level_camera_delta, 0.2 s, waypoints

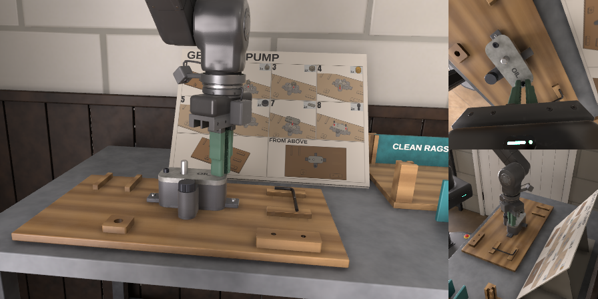R 0 191 579, 0 100 0, 55 0 83, 9. Camera 272, 1 27 96, 100 -3 0

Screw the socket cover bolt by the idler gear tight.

R499499500500555500491
